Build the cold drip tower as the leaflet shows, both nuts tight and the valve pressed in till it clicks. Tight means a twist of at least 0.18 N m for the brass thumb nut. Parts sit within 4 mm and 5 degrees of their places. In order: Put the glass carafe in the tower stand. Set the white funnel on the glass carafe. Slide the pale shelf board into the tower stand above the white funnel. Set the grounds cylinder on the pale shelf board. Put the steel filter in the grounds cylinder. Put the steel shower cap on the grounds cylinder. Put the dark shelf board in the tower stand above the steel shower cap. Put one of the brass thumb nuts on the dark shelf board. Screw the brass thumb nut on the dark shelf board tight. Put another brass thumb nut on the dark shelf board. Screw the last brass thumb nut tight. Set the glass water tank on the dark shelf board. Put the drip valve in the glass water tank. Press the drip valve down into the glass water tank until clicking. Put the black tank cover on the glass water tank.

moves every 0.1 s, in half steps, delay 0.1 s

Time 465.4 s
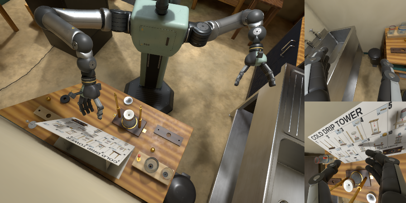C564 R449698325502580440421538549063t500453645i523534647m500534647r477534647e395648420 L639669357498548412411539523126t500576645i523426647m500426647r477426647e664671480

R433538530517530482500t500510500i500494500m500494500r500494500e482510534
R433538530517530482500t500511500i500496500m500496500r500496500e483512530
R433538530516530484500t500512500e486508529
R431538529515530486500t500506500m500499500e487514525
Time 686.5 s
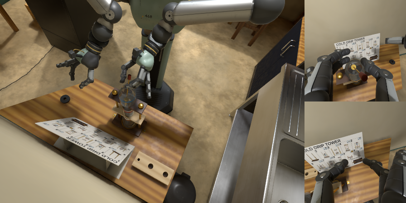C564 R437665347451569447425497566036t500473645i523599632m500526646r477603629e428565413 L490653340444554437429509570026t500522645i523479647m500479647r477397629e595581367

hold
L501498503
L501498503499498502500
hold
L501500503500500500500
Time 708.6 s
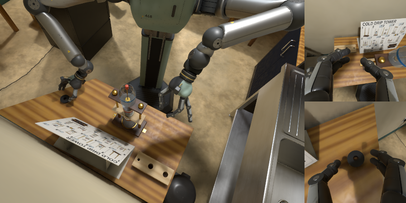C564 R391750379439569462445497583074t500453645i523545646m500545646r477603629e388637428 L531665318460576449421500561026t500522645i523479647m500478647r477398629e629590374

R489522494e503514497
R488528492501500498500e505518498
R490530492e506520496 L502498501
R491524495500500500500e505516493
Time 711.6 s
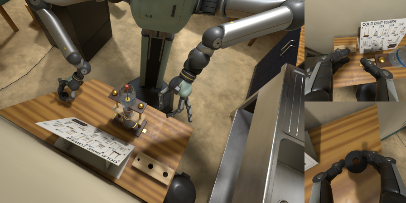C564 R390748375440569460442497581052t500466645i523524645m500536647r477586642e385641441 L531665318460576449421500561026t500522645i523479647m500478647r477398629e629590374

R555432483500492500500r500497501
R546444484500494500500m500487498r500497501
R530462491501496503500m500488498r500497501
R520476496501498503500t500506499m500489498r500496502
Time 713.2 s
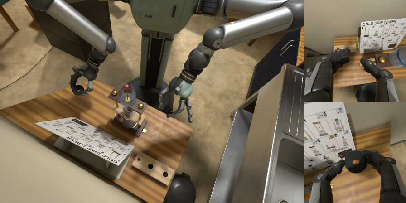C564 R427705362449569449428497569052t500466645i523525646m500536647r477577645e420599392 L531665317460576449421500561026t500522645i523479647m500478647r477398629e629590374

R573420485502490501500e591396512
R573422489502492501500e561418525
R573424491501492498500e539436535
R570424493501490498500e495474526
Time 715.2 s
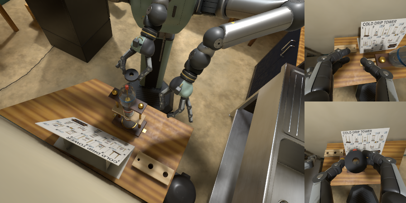C564 R495649348465569437411496546052t500466645i523525646m500536647r477577645e468552414 L531665317460576449421500561026t500522645i523479647m500478647r477398629e629590374

hold
hold
hold
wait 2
R494500504
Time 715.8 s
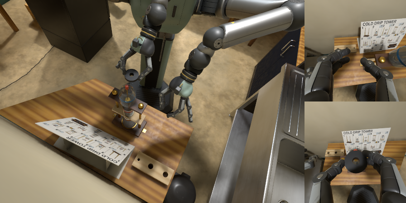C564 R495649348466570437411497545052t500466645i523525646m500536647r477577645e467552414 L531665318460576449421500561026t500522645i523479647m500478647r477398629e629590374

hold
Rm500488498
hold
hold
R494498494
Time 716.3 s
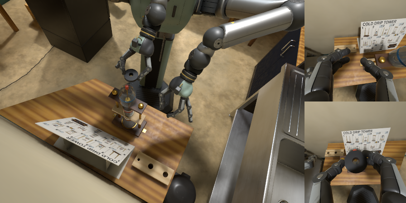C564 R495649348466570437411497545052t500466645i523525646m500536647r477577645e467552414 L531665318460576449421500561026t500522645i523479647m500478647r477398629e629590374

R489498483499500502500
R484502473497500501500
R482504466496500501500
R483508469
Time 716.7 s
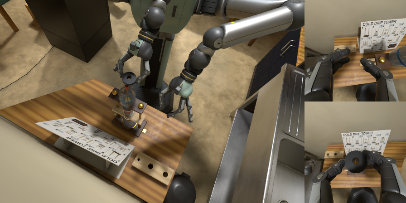C564 R492649344465569436411497545052t500466645i523525646m500536647r477577645e466553412 L531665318460576449421500561026t500522645i523479647m500478647r477398629e629590374

R486512478497500501500
R491516490
R498516499498500499500
R499518504
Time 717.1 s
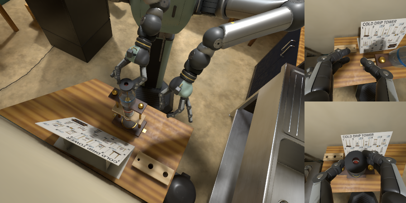C564 R490653339465568435411497545052t500466645i523525646m500536647r477577645e465555408 L531665317460576449421500561026t500522645i523479647m500478647r477398629e629590374

R499522504
R499526504
R499524504
R499520504e513508487
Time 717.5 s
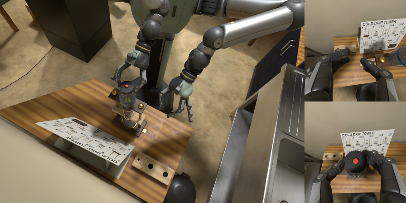C564 R490658339465568435411497545052t500466645i523525646m500536647r477577645e467557405 L531665318460576449421500561026t500522645i523479647m500478647r477398629e629590374

R499518504
R499514502
R497510501
R497508501
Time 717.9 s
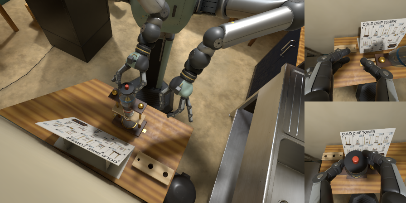C564 R490661339465567435411497545052t500466645i523525646m500536647r477577645e469559403 L531665318460576449421500561026t500522645i523479647m500478647r477398629e629590374

hold
hold
hold
R499496504
R499484504
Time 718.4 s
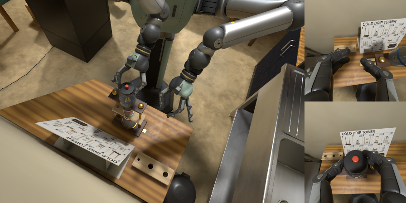C564 R490661339465567435411497545052t500466645i523525646m500536647r477577645e469559403 L531665318460576449421500561026t500522645i523479647m500478647r477398629e629590374

R497468501
R497454501
R498450506
R499452508
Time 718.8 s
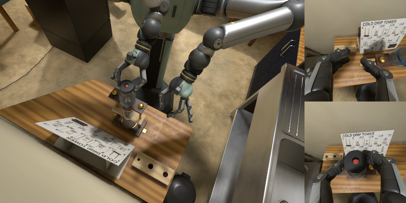C564 R490656339465568435411497545052t500466645i523525646m500536647r477577645e467556406 L531665317460576449421500561026t500522645i523479647m500478647r477398629e629590374

R506470519
R512488532503500499500e509490518
R516498539504500499500
R515498537
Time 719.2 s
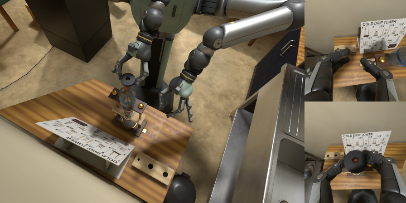C564 R492649344465569436411497545052t500466645i523525646m500536647r477577645e465553412 L531665317460576449421500561026t500522645i523479647m500478647r477398629e629590374

R509498529
R504498518
R501500509503500499500
hold
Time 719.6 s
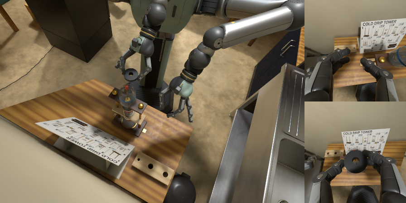C564 R494649348466569436411497545052t500466645i523525646m500536647r477577645e467552414 L531665318460576449421500561026t500522645i523479647m500478647r477398629e629590374

hold
hold
hold
R494498494497500501500
R489498483
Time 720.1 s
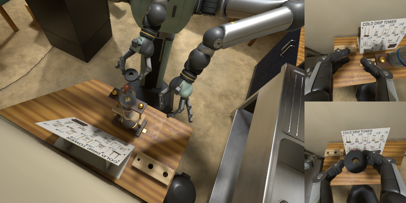C564 R495649348466570437411497545052t500466645i523525646m500536647r477577645e467552414 L531665318460576449421500561026t500522645i523479647m500478647r477398629e629590374

R485502471496500501500
R483506464494500500500
R483512469495500502500
R486516478496500501500
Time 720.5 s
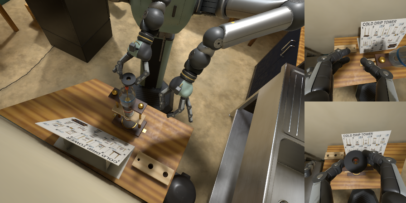C564 R492650342465568435411497545052t500466645i523525646m500536647r477577645e466554411 L531665318460576449421500561026t500522645i523479647m500478647r477398629e629590374

R493518491
R497518501
R499522504
R497524503
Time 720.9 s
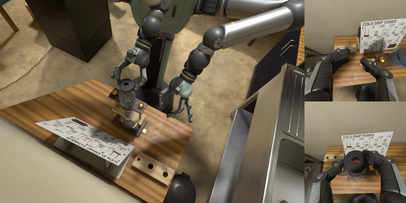C564 R490654339465566434411498545052t500466645i523525646m500536647r477577645e467556407 L531665318460576449421500561026t500522645i523479647m500478647r477398629e629590374

R497524503
R499522502e517510487
R499522502
R499518504
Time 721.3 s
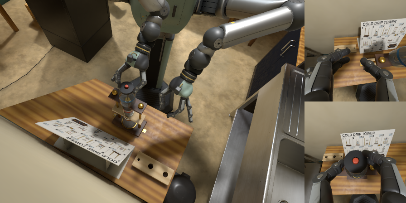C564 R490659339465566434411498545052t500466645i523525646m500536647r477577645e469558404 L531665317460576449421500561026t500522645i523479647m500478647r477398629e629590374

R499514504
R497512501500500500500
hold
hold
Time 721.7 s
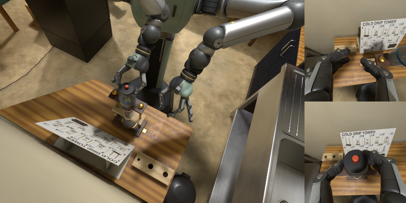C564 R490662339464566433411498545052t500466645i523525646m500535647r477577645e471559402 L531665318460576449421500561026t500522645i523479647m500478647r477398629e629590374

R497508501t500508499i500499500m500487498
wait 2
R499498502
R499486502
R497468501
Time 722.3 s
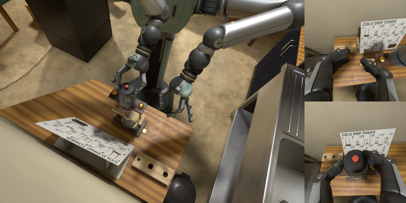C564 R490662339464566434411497545052t500465645i523525646m500535647r477577645e471559403 L531665318460576449421500561026t500522645i523479647m500478647r477398629e629590374

R497452503
R498446506t500507499i500501500m500489498
R499450508
R506466519503500499500
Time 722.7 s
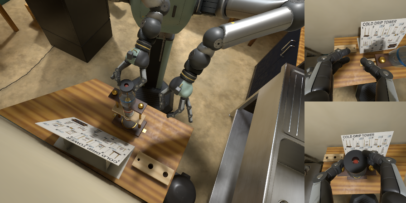C564 R490653339465566434411498545052t500465645i523525646m500535647r477577645e467556408 L531665318460576449421500561026t500522645i523479647m500478647r477398629e629590374

R512486532504500499500
R514496539504500499500t500509499i500499500m500487498e509492516
R514498539504500499500e509492516
R510498531i500498499
